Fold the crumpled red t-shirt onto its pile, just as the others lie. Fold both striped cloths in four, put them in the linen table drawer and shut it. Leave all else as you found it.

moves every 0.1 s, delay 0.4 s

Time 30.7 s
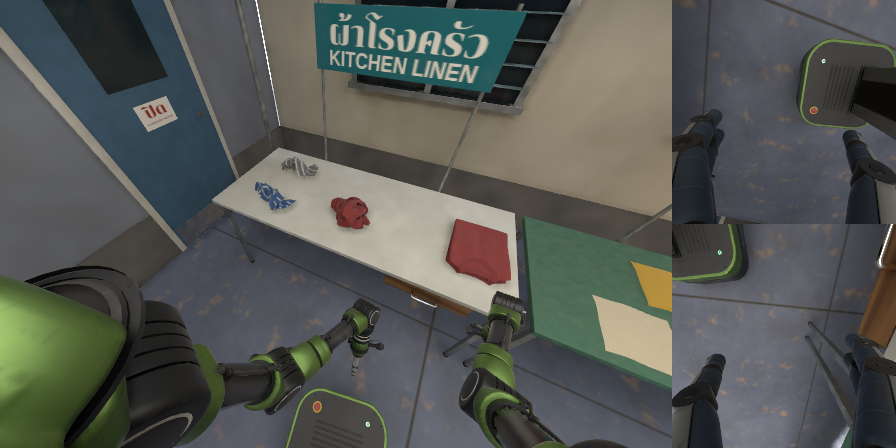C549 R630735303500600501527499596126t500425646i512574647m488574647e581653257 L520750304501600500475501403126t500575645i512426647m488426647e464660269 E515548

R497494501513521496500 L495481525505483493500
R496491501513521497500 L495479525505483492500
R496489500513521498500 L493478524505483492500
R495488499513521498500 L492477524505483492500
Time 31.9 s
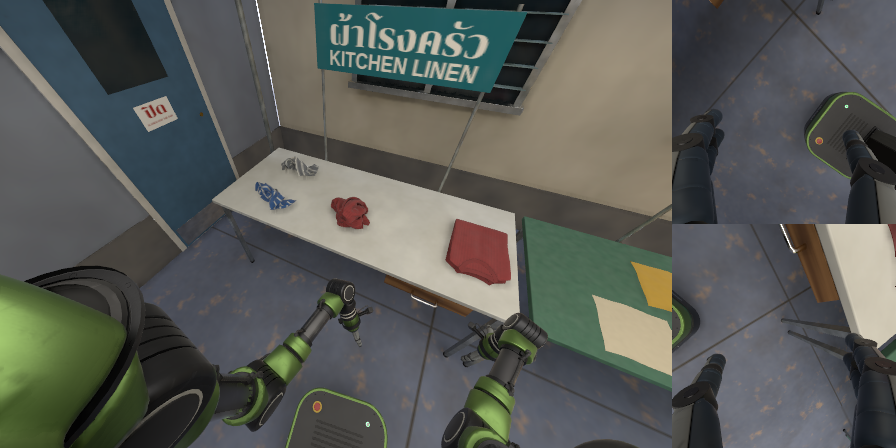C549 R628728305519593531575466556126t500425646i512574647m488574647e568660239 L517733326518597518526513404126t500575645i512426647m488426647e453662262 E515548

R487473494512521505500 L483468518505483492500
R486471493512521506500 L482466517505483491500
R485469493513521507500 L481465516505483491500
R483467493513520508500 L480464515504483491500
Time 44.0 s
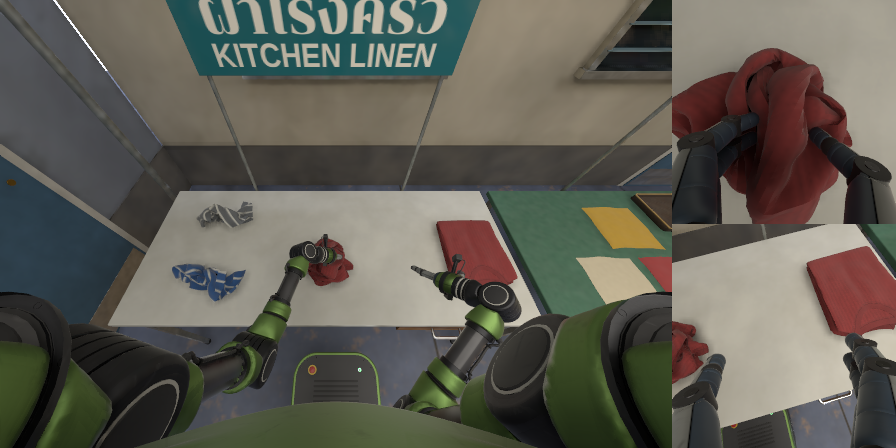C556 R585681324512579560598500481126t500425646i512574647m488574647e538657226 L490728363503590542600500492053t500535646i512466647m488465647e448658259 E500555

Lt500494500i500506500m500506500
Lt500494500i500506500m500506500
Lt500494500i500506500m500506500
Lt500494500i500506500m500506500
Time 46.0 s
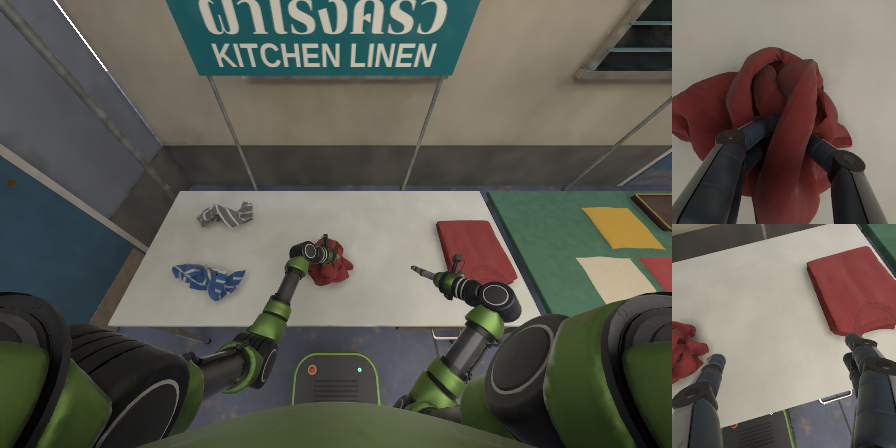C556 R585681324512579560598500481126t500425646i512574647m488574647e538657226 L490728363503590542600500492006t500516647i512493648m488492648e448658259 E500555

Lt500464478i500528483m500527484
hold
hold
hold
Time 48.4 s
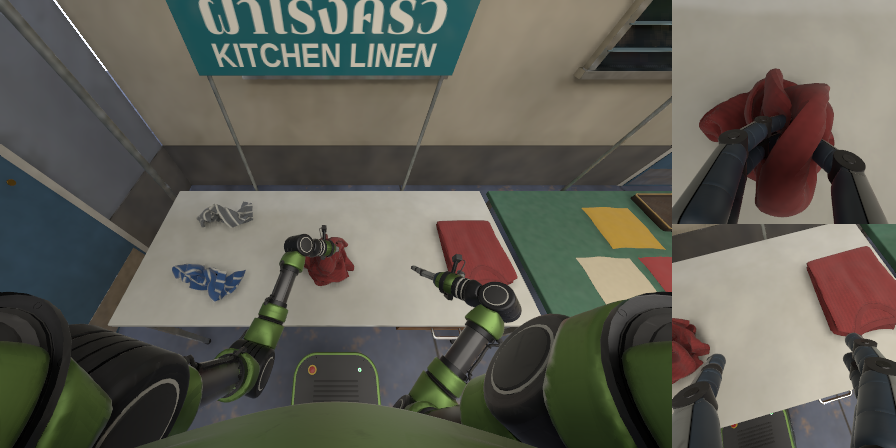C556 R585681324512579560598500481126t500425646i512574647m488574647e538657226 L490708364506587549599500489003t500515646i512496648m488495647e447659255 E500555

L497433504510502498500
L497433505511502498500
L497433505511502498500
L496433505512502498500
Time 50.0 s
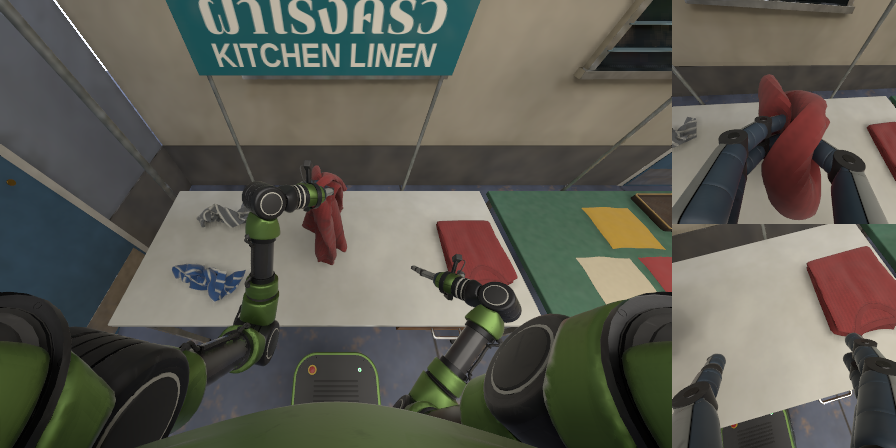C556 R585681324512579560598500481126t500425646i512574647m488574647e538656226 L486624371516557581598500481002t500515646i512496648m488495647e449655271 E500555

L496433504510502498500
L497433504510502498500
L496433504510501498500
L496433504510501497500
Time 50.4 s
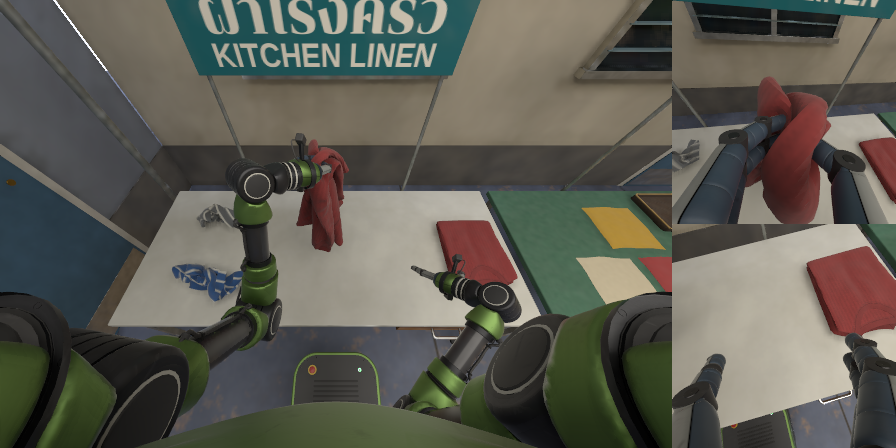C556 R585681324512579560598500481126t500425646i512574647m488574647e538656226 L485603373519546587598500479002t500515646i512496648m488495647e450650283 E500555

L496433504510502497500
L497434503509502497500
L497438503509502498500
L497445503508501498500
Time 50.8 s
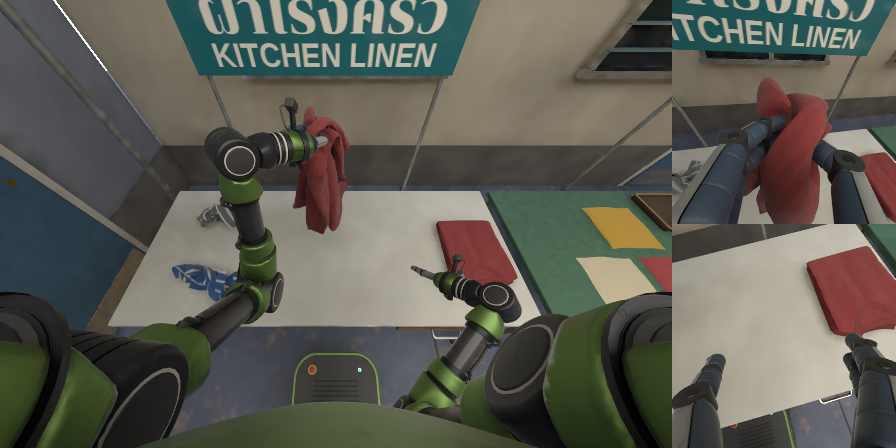C556 R585681324512579560598500481126t500425646i512574647m488574647e538656226 L484582375521536591597500477002t500515646i512496648m488495647e451642297 E500555

L497457502506501499500
L498469500505501499500
L499482499
hold
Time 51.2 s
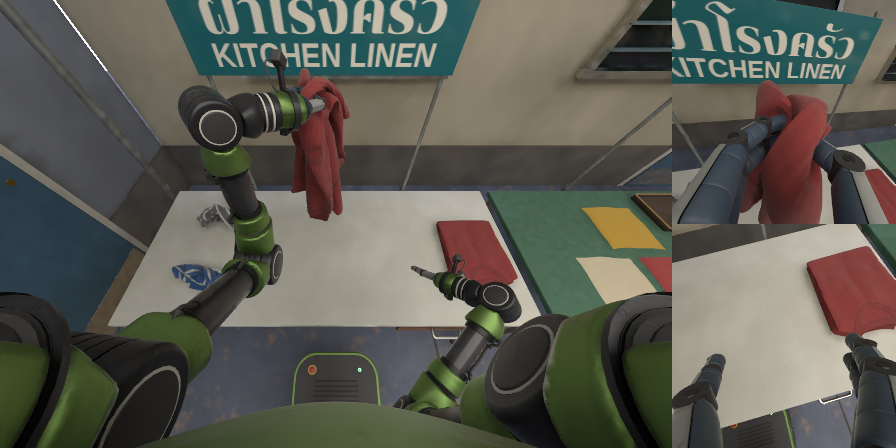C556 R585681324512579560598500481126t500425646i512574647m488574647e538656225 L483561377524527593597500475002t500515646i512496647m488495647e451630311 E500555

hold
hold
hold
hold
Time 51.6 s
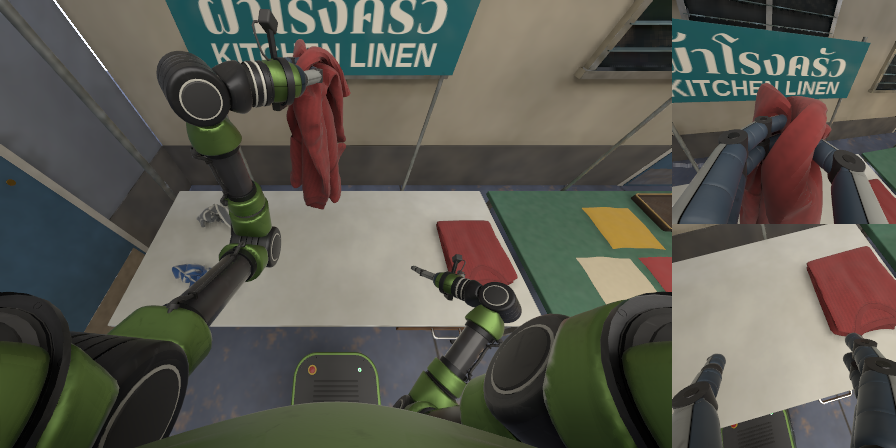C556 R585681324512579560598500481126t500425646i512574647m488574647e538656225 L483550378525521594597500474002t500515646i512496647m488495646e450623317 E500555

hold
hold
L499499498
hold
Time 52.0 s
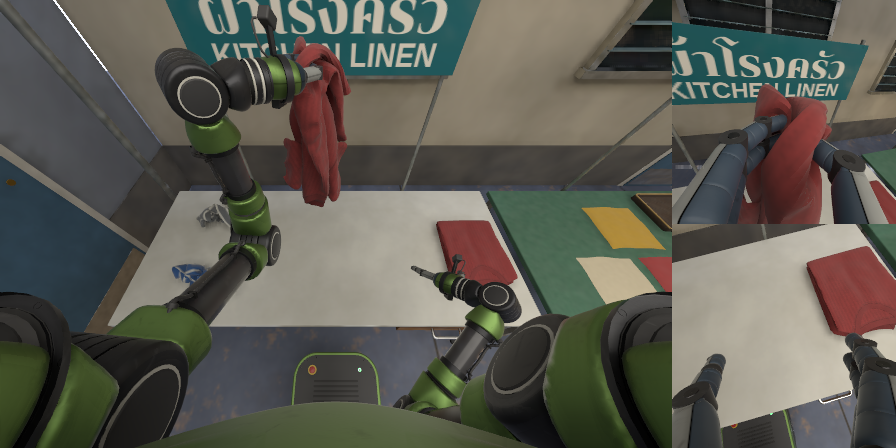C556 R585681324512579560598500481126t500425646i512574647m488574647e538656225 L483549378525520595597500474002t500515646i512496647m488495646e450623317 E500555

hold
hold
hold
hold
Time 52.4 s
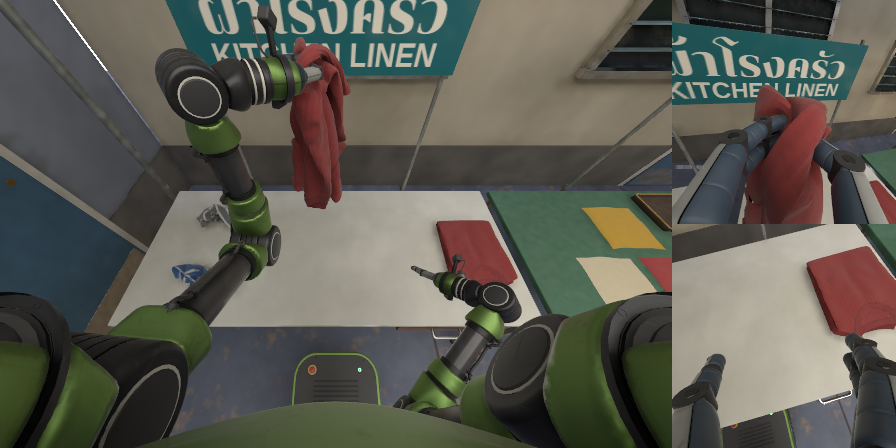C556 R585681324512579560598500481126t500425646i512574647m488574647e538656225 L483549378525520595597500474002t500515646i512496647m488495646e450623317 E500555

hold
hold
hold
R498498499501499500500t500502500i500498500m500498500
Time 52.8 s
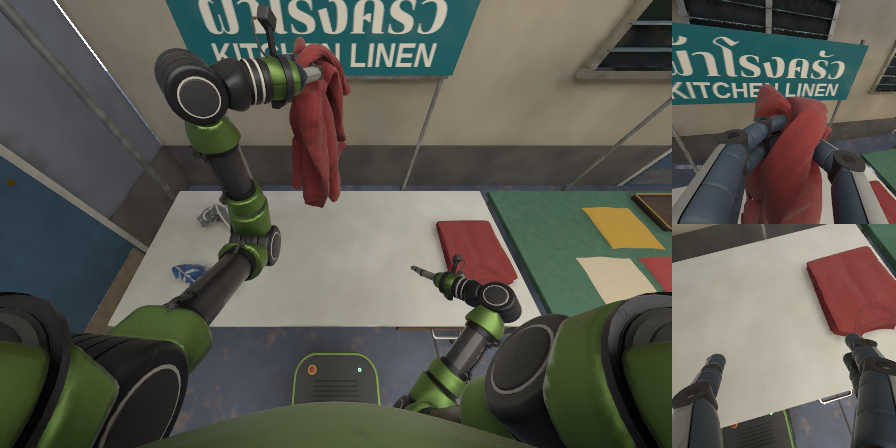C556 R585681324512579560598500481126t500425646i512574647m488574647e538656225 L483549378525520595597500474002t500515646i512496647m488495646e450623317 E500555

R495497499503497500500t500511500i500489500m500489500
R491495499506495500500t500508503i500494502m500494502
R487493499509493500500t500501499i500499499m500499499
R483491499512491500500t500502499i500497499m500497499
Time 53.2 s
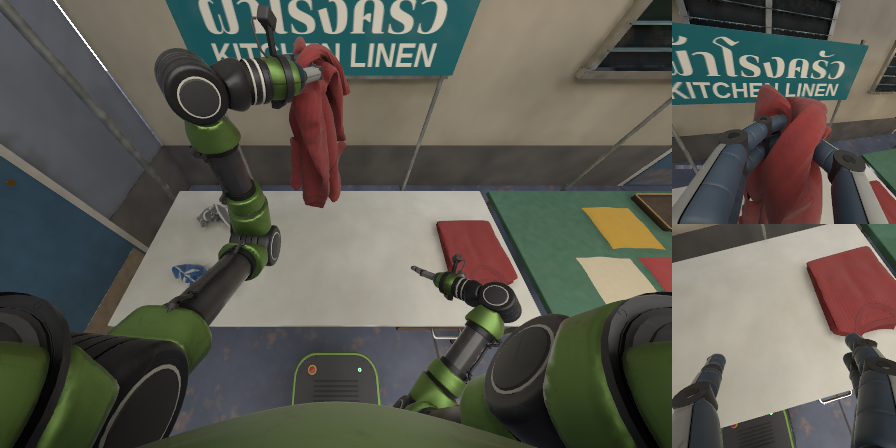C556 R585681324512579560598500481126t500425646i512574647m488574647e538656225 L483549378525520595597500474002t500515646i512496647m488495646e450623317 E500555

R485491499511491500500t500501498i500498499m500498499
R490494499t500503499i500497499m500497499
Rt500512502i500491501m500491501 L500499498
Rt500501500i500499500m500499500
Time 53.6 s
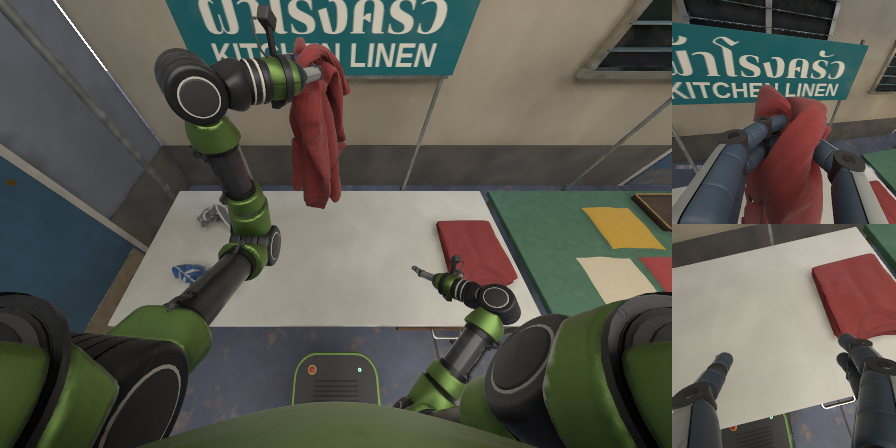C556 R583680324509576564599501485117t500433647i512567648m488567648e536656224 L483549378525520595597500474002t500515646i512496647m488495646e450623317 E500555

hold
hold
hold
hold
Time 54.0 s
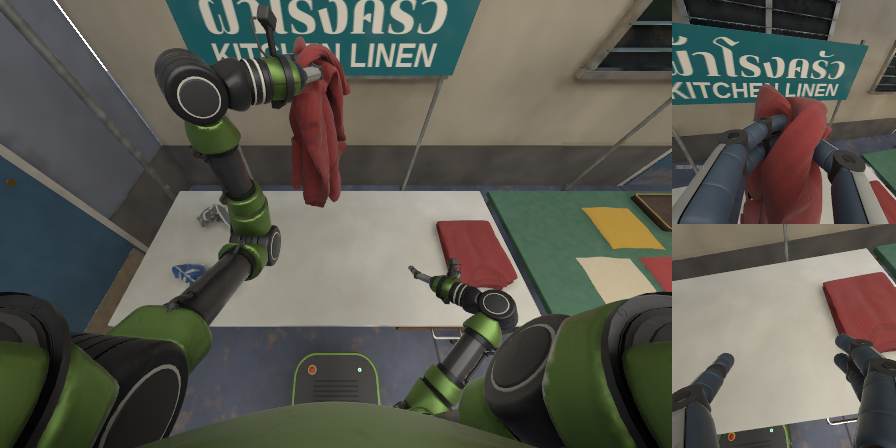C556 R579678324504570572600502493107t500437646i512562647m488562647e534655223 L483549378525520595597500474002t500515646i512496647m488495646e450623317 E500555

hold
hold
hold
R497496503501500500500
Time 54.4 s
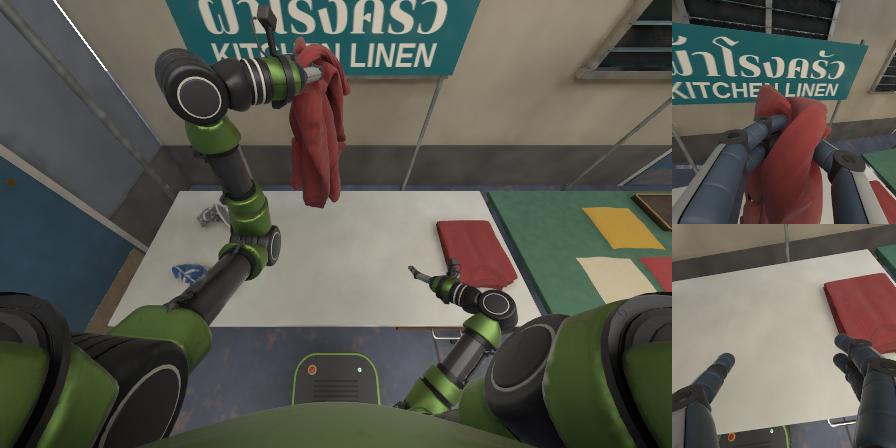C556 R579678324504570572600502493110t500436646i512563647m488563647e534655223 L483549378525520595597500474002t500515646i512496647m488495646e450623317 E500555

R494492508502499500500
R488486517504498499500
R483480526506498499500
R477473534508497499500
R473467539510496499500
R469465538512494500500
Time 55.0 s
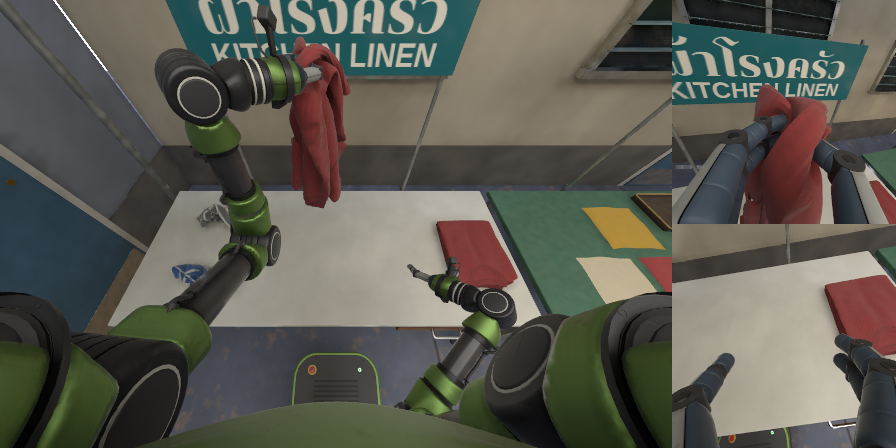C556 R578677326504569572600502494110t500436645i512563647m488563647e534655223 L483549378525520595597500474002t500515646i512496647m488495646e450623317 E500555

R466464534513493501500
R463465525515492502500
R460466516516490502500
R458467507518489503500
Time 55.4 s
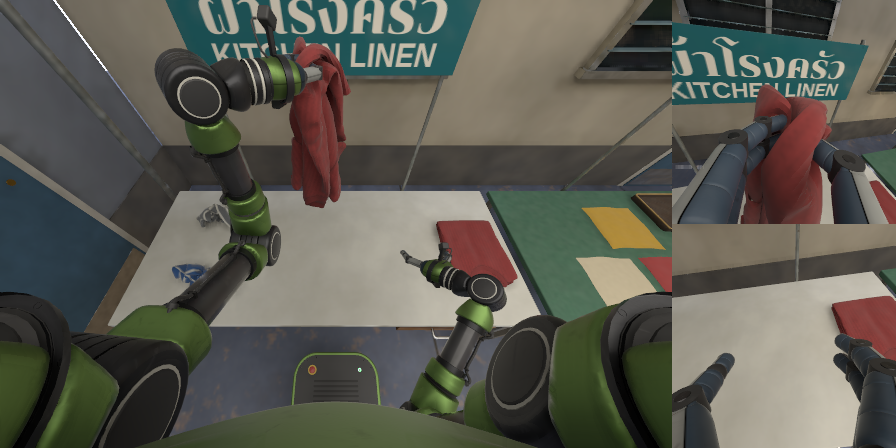C556 R571668337502563578600501497110t500436645i512563647m488563647e540656223 L483549378525520595597500474002t500515646i512496647m488495646e450623317 E500555

R457467502519488504500
R457468500519488505500
R457468500519487505500
R458468500519487504500
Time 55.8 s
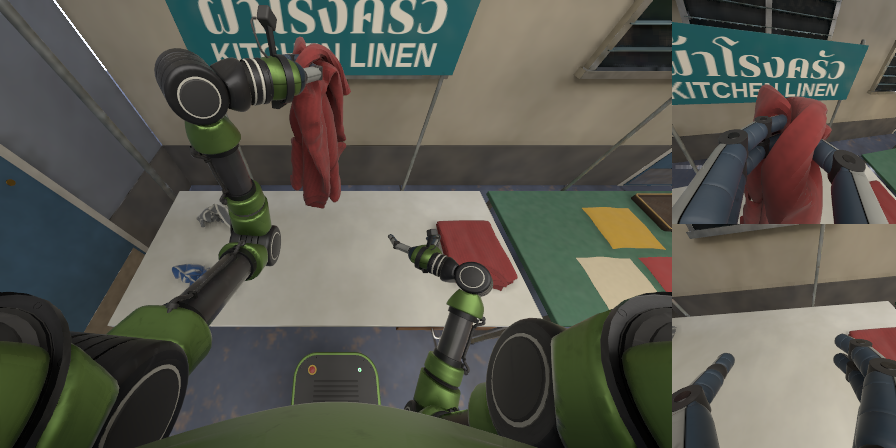C556 R559657345494550586600502506110t500436645i512563647m488563647e545657224 L483549378525521595597500474002t500515646i512496647m488495646e450623317 E500555

R458468500519487504500
R457468500519487504500
R457469499519488505500
R460471499517488505500
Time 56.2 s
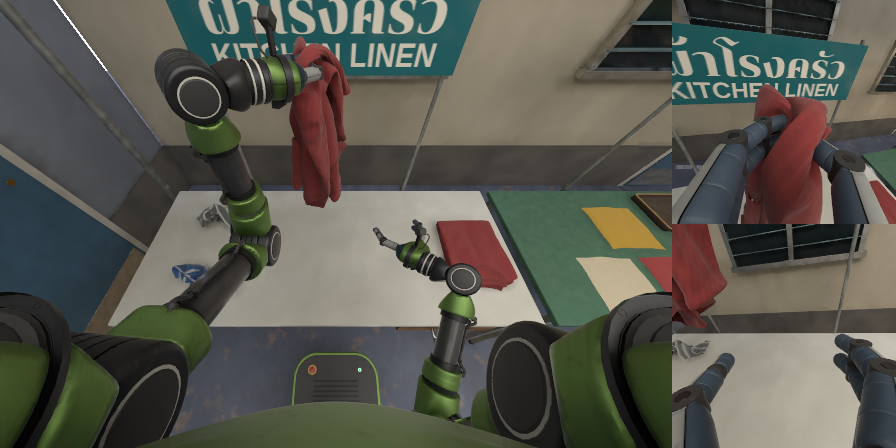C556 R545647346480531593598504520110t500436645i512563647m488563647e546656220 L483549378525520595597500474002t500515646i512496647m488495646e450623317 E500555

R465474499516490504500
R473480499512492503500
R481486499509494502500
R489491499
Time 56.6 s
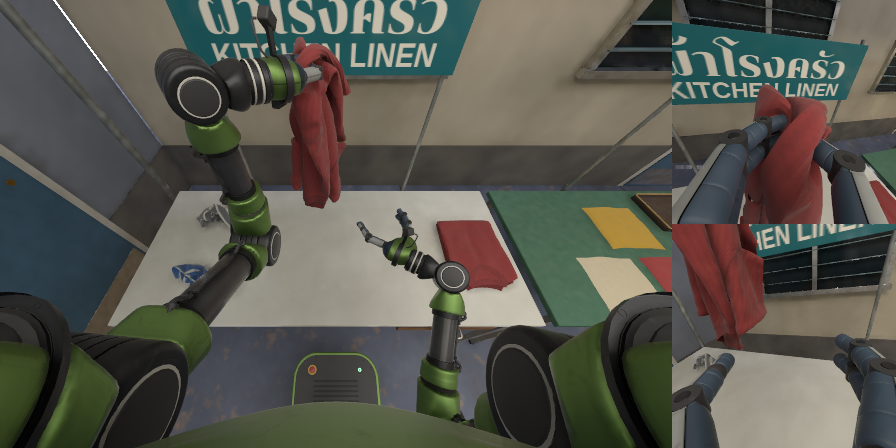C556 R531636347467511594594503533110t500436645i512563647m488563647e549656219 L483549378525521595597500474002t500515646i512496647m488495646e450623317 E500555

R494495499
hold
hold
hold
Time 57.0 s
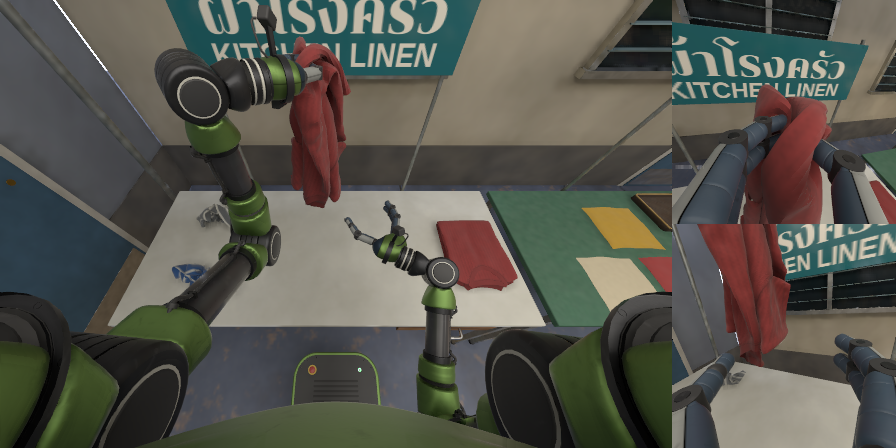C556 R523630347459498591591501541110t500436645i512563647m488563647e552657221 L483549378525520595597500474002t500515646i512496647m488495647e450623317 E500555

R496502500
R490506502499501500500
R481512505498503499500
R472517507497504499500
R462523509497505499500
R456527511496506498500
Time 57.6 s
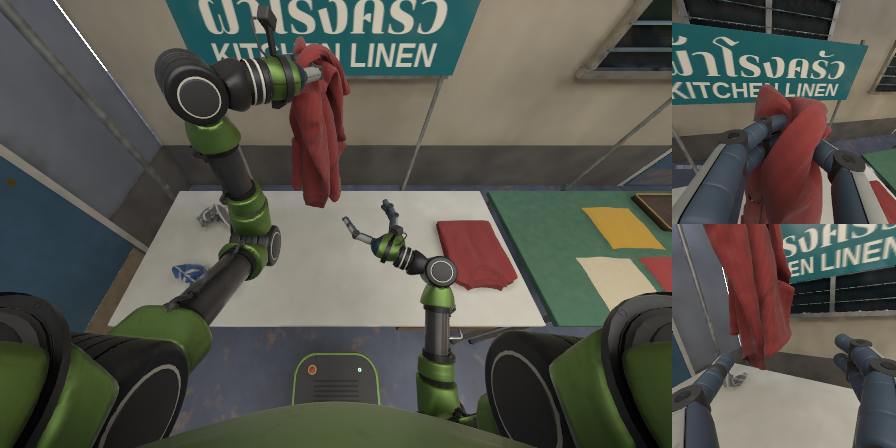C556 R521629347458496591591500542110t500436645i512563647m488563647e552657221 L483549378525520595597500474002t500515646i512496647m488495647e450623317 E500555

R451530513496507498500
R450531513496507498500
R451530514496507498500
R453528515496506498500
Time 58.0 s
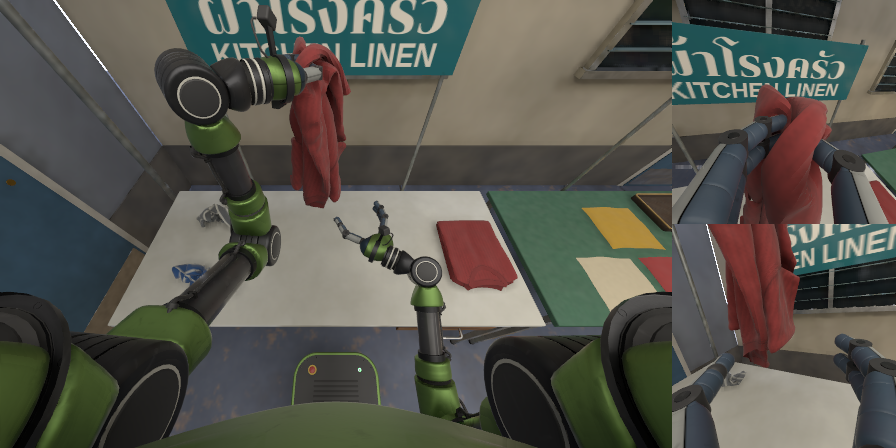C556 R514634349461499592592501539110t500436645i512563647m488563647e555657221 L483549378525520595597500474002t500515646i512496647m488495647e450623317 E500555

R459523518496505499500
R465519520497504499500
R475513524
R482508527
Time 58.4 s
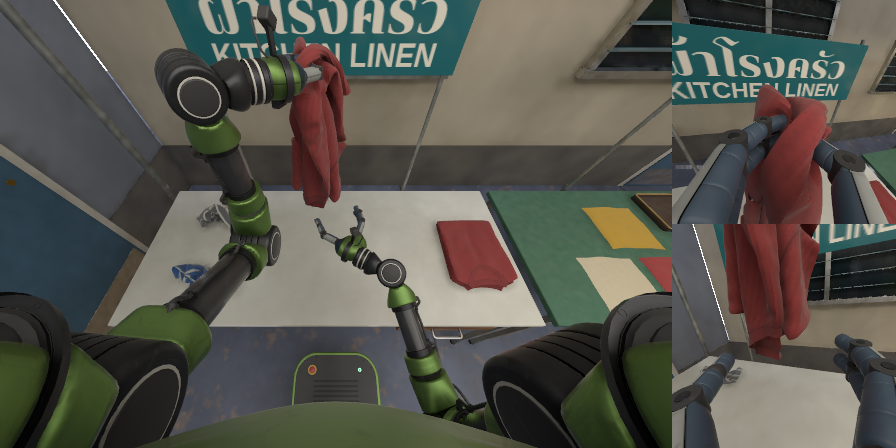C556 R499644354469504595595500531110t500436645i512563647m488563647e560658226 L483549378525521595597500474002t500515646i512496647m488495647e450623317 E500555

R487505529
R490503531
R491502531
R492502531
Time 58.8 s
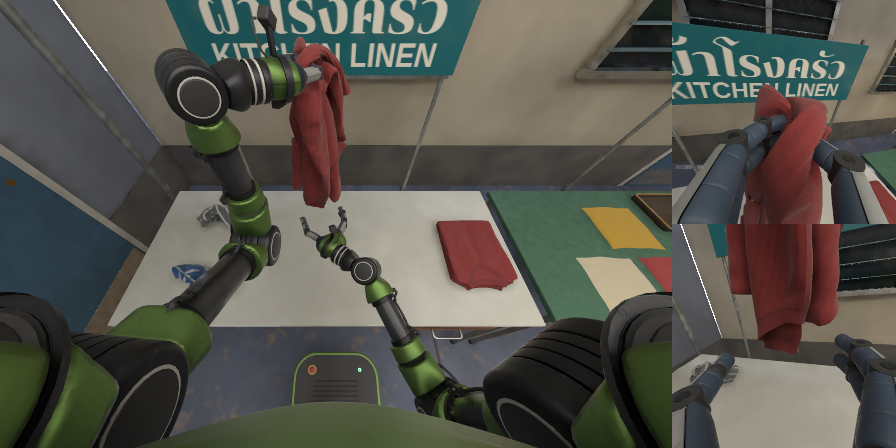C556 R487651361474508596597500526110t500436645i512563647m488563647e558659235 L483549378525521595597500474002t500515646i512496647m488495647e451623317 E500555

R492502528
R493502524
R495501519
R497500513
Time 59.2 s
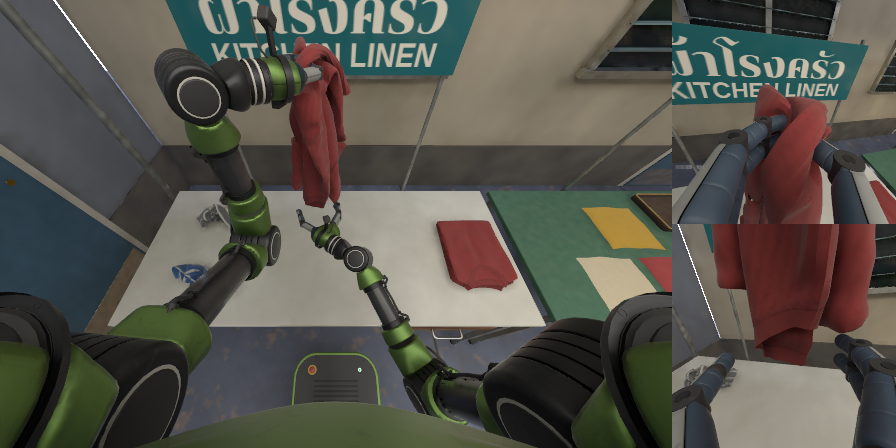C556 R484653371474508596597500526110t500436645i512563647m488563647e553660245 L483549378525520595597500474002t500515646i512496647m488495647e451623317 E500555

R498500507
hold
hold
R500499499
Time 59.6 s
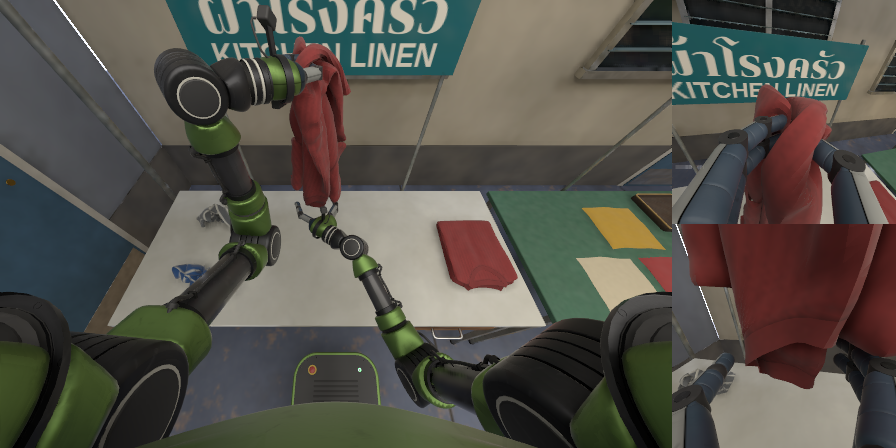C556 R481654379474508596597500526110t500436645i512563647m488563647e550659252 L483549377525520595597500474002t500515646i512496647m488495647e451623317 E500555

hold
hold
Rt500505500i500496500m500496500
hold
Rt500505500i500496500m500496500
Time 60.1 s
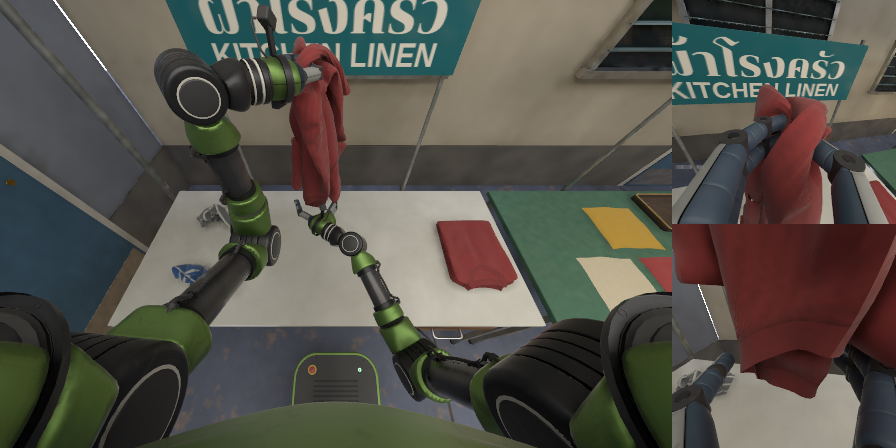C556 R481654381474508596597500526110t500436645i512563647m488563647e549659254 L483549377525520595597500474002t500515646i512496647m488495647e451623317 E500555

Rt500505500i500495500m500495500
Rt500505500i500495500m500495500
Rt500505500i500495500m500495500
Rt500505500i500495500m500495500
Rt500505500i500495500m500495500
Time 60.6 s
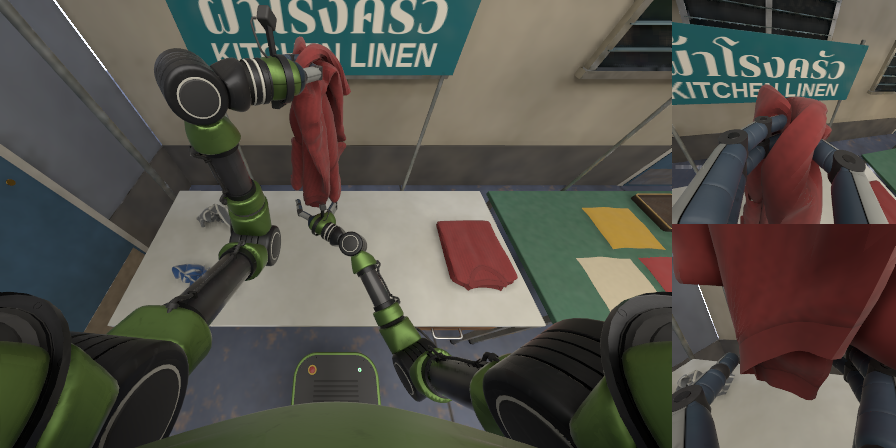C556 R481654381474508596597500526101t500441645i512559647m488559647e549659254 L483549377525520595597500474002t500515646i512496647m488495647e451623317 E500555

Rt500505500i500495500m500495500
Rt500505500i500495500m500495500
Rt500505500i500495500m500495500
Rt500505500i500495500m500495500
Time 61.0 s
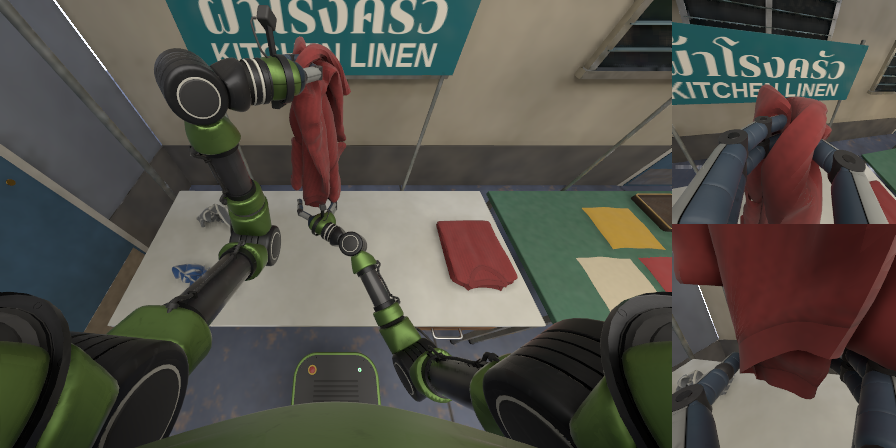C556 R481654381474508596597500526088t500447645i512552647m488552647e549659254 L483549377525520595597500474002t500515646i512496647m488495647e451623317 E500555

Rt500505500i500495500m500495500
Rt500505500i500495500m500495500
Rt500505500i500495500m500495500
Rt500505500i500495500m500495500
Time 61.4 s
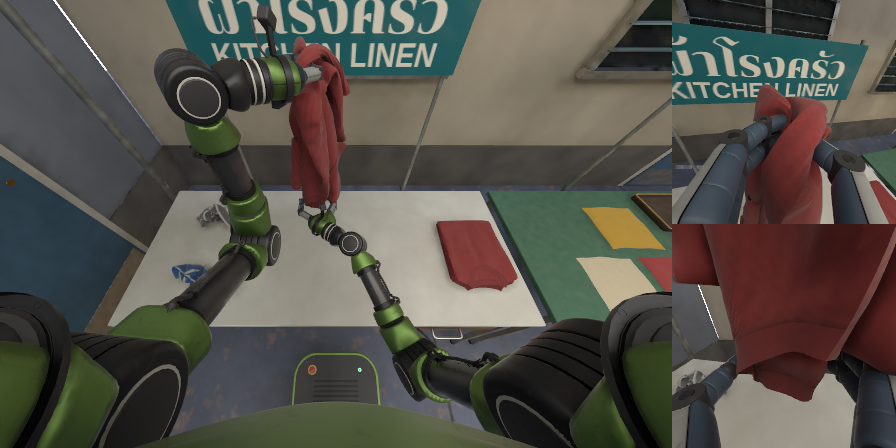C556 R481654381474508596597500526076t500453645i512547647m488547647e549659254 L483549377525520595597500474002t500515646i512496647m488495647e451623317 E500555

Rt500505500i500495500m500495500
Rt500505500i500495500m500495500
Rt500505500i500495500m500495500
Rt500505500i500495500m500495500
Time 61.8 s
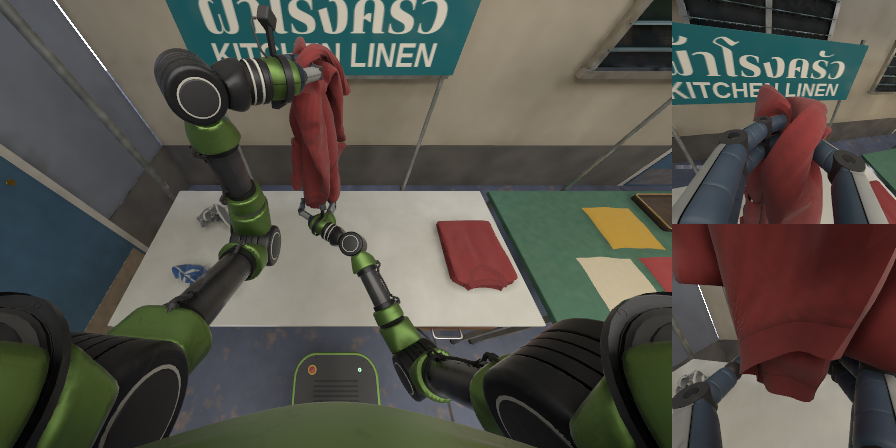C556 R481654381474508596597500526065t500459645i512541647m488541647e549659254 L483549377525520595597500474002t500515646i512496647m488495647e451623317 E500555

Rt500505500i500495500m500495500
Rt500505500i500495500m500495500
Rt500505500i500495500m500495500
Rt500505500i500495500m500495500
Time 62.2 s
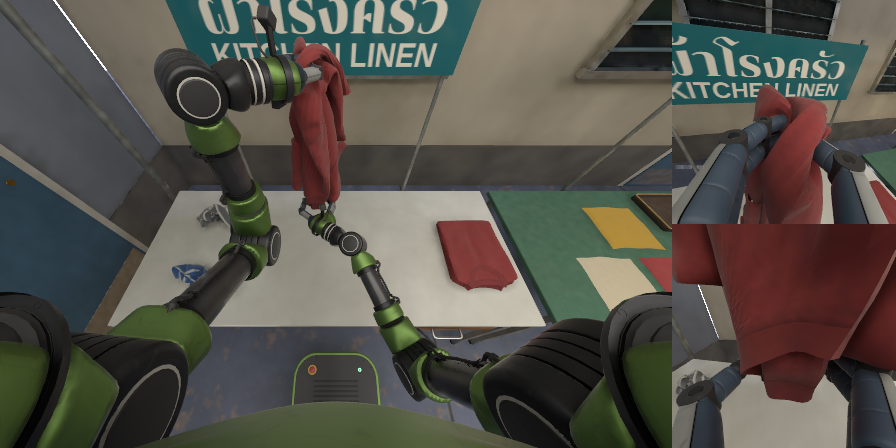C556 R481654381474508596597500526053t500465646i512535647m488535647e549659254 L483549377525520595597500474002t500515646i512496647m488495647e451623317 E500555

Rt500505500i500495500m500495500
Rt500505500i500495500m500495500
Rt500505500i500495500m500495500
Rt500505500i500495500m500495500
